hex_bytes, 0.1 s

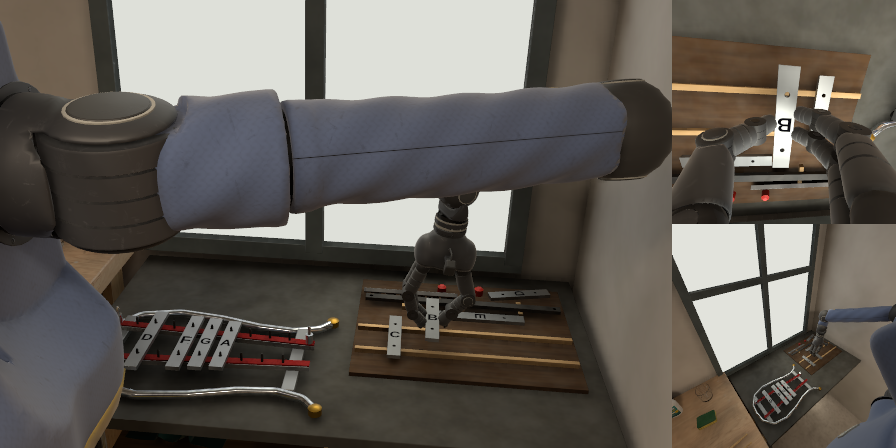R 197 746 1241, -9 100 1, -99 -9 10, 19, tips 0 -21 176, 15 21 178, -15 20 178. Base. Camera 827, 1 41 91, 100 -2 0

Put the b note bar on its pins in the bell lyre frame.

84D9388037CC806802F8A800800800800800800800800800800800800
